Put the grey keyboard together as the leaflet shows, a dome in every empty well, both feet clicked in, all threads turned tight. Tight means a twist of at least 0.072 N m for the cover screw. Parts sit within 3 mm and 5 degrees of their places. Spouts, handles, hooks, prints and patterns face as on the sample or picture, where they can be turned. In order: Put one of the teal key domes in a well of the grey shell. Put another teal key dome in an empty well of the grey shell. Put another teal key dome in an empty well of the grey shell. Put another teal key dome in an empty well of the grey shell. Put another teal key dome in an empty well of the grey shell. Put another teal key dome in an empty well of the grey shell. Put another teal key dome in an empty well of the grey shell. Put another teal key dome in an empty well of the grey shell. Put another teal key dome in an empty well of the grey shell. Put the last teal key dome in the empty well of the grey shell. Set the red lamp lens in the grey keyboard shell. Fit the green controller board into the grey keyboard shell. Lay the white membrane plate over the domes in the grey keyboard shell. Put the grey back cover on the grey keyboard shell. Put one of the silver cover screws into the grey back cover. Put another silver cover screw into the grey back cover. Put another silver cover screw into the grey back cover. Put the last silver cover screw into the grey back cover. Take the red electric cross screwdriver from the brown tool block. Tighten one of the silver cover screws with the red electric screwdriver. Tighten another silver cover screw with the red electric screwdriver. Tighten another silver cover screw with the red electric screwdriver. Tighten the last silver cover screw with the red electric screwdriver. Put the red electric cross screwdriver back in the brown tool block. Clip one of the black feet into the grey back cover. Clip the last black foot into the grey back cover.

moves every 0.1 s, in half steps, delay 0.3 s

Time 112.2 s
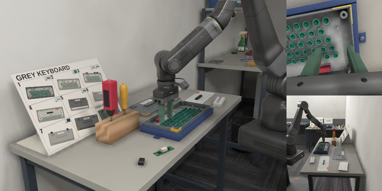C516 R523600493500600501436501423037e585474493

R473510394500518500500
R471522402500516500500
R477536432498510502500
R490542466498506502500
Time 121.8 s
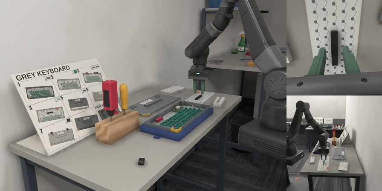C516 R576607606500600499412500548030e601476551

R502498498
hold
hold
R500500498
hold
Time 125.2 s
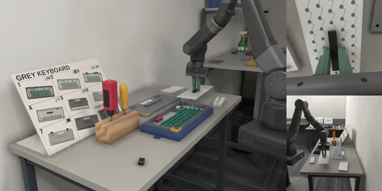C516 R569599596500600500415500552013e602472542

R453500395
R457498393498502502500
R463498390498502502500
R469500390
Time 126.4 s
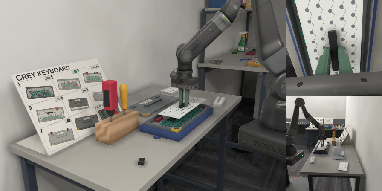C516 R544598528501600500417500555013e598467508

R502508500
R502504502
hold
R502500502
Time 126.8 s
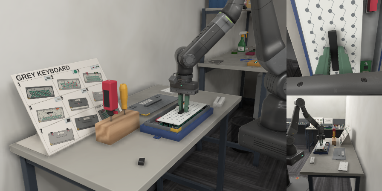C516 R543600519500600500417500555013e597467504

hold
hold
hold
hold
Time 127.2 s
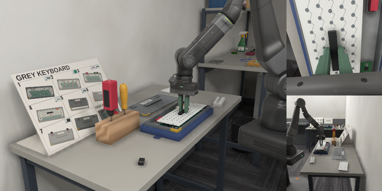C516 R543601519500600500417500555013e596468504

hold
hold
R502498502
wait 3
R502506500500502502500
R502514500
R502514500
R502512502
hold
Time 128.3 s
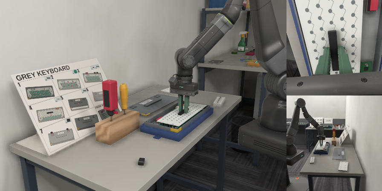C516 R543601519500600500417500556013e595468504

hold
hold
R502498500500500500511
hold
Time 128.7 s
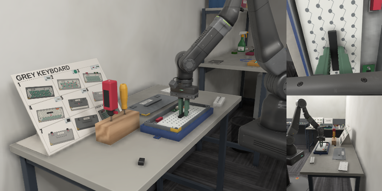C516 R543604519500600500417500556013e593469504

hold
hold
hold
hold
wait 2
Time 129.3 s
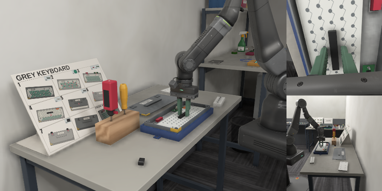C516 R543604519500600500417500556024e593469504

R502490500
R500482504
R488480530
R473486558500500500512
R459492583500502500500
R453496597
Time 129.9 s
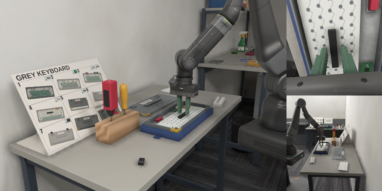C516 R542602520500600500417500556024e595468505

R451498603
R451498603
R451498603500502500500
R451500601
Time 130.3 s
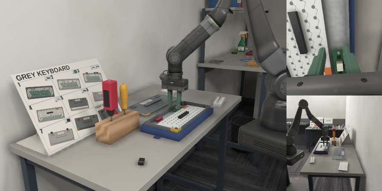C516 R533600538500600500418500557036e590471512

R451502601502502500500
R453504601
R453510601
R455516595
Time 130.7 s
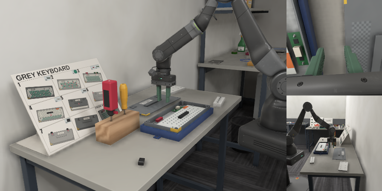C516 R522601560500600499418501558036e581477523

R467524570
R481528544
R492518520502502502500
hold
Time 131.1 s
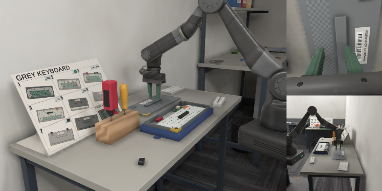C516 R512603580500600500419501558036e572487535

R502498498
R502498498500500500500
hold
hold
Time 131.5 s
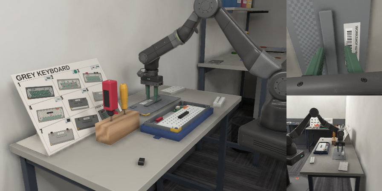C516 R510607584500600500419500559036e569492539

R506502498
R508504494
R508504494
R508504494500498500500
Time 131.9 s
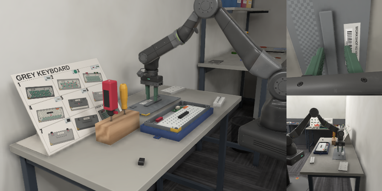C516 R510607584500600500419500559036e569492539

R506510496
R504514498
R502510500
hold
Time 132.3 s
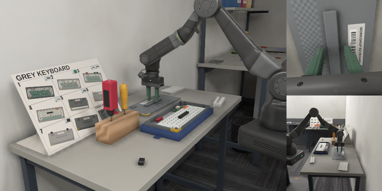C516 R512608583500600500419500558036e569492539

hold
R504498500500500500464
hold
hold
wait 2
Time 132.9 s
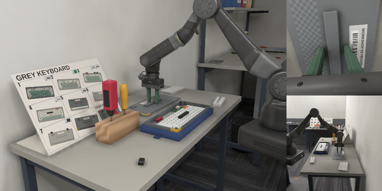C516 R512610583500600500419500558036e568493539

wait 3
R502488500
R502476496
R506454486
R516440472
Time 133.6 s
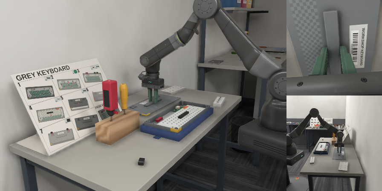C516 R512610583500600500419500558021e568493539

R527438446
R537450422
R543466405500498500500
R547478401
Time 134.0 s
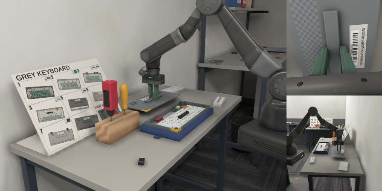C516 R513603580500600500419500558021e572488536

R547488401
R547492401498498500500
R547496401
R547496401500498500500
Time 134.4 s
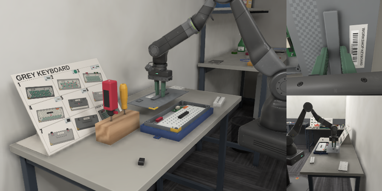C516 R521596562500600501418500558021e582477524

R547498399
R545500403
R537502422
R529504442498498500500
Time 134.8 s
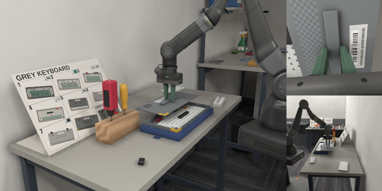C516 R531595540500600500418500557021e590471514

R516506468
R506506490
R502506500
R502504502
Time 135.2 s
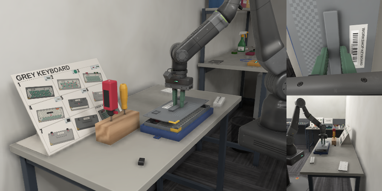C516 R538596523500600500417500556021e597468506

hold
hold
hold
R502502500
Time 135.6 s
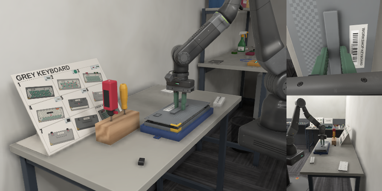C516 R539598522500600500417500556021e596468506

R502508502
R502510502
R502506500
hold
hold
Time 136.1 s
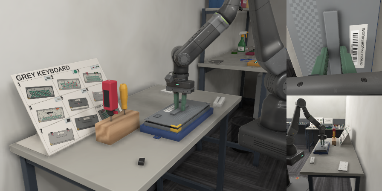C516 R539599522500600500417500556021e594468506

hold
R502500502500500500511
hold
R502498500
hold
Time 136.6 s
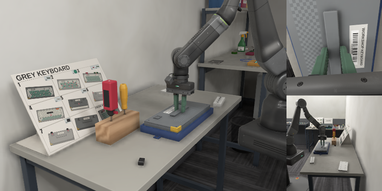C516 R539601522500600500417500556021e593469506

hold
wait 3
R502490502
R506480504
R522480520
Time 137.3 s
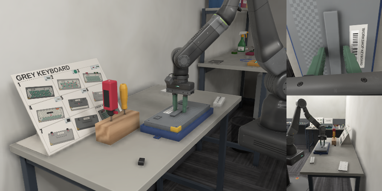C516 R539601522500600500417500556032e593469506

R543486539500500500488
R561492557
R571496565
R577498569
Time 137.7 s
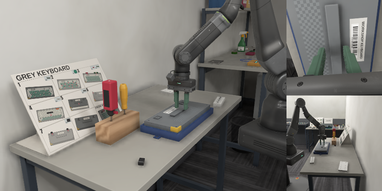C516 R542598525500600500417500556032e597468506

R577498571
R577498571
R575498571
R577500571502500500500
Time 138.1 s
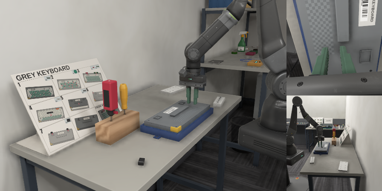C516 R557597538500600499417500556020e605465512

R577502571
R575506571
R575510569
R573516567
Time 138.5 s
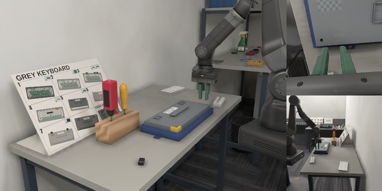C516 R573597553500600500417500556020e612463517

R567522563
R551528547
R530530530
R512520514
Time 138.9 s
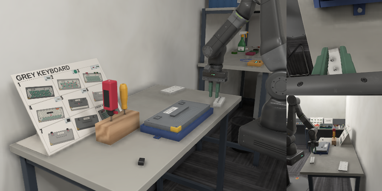C516 R588600568499600500417500556020e615463524

R504508504
hold
hold
hold
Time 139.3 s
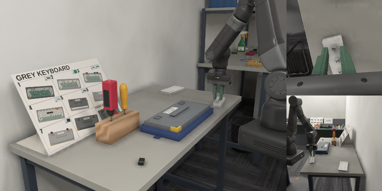C516 R594605574500600500417500556020e613465532

hold
R500498498
R498498498
hold
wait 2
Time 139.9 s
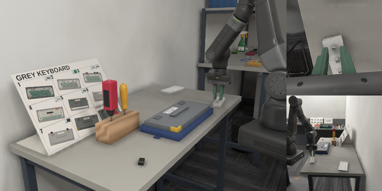C516 R594604573500600500417500556020e613465532

R502508498
R502514498
R502514498
R502510500
R502506500
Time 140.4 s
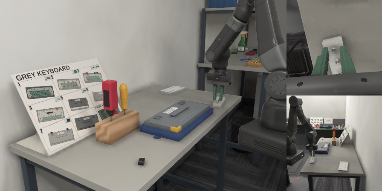C516 R594606573500600500417500556020e612466532

hold
hold
R500498498500500502487
hold
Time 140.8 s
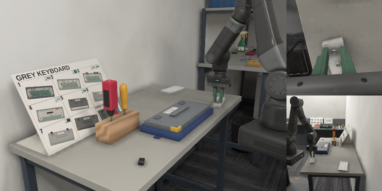C516 R594608573500600500417500556020e610467534

hold
R500500500
hold
R500500500500500500497
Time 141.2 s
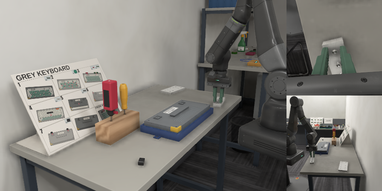C516 R594607573499600500417499556020e611466534

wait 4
R500494500
R500488500
R502482500
R498474498
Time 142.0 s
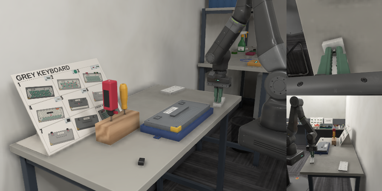C516 R594607573499600500417500556008e611467534

R482458494
R460446489
R430452481
R406468475
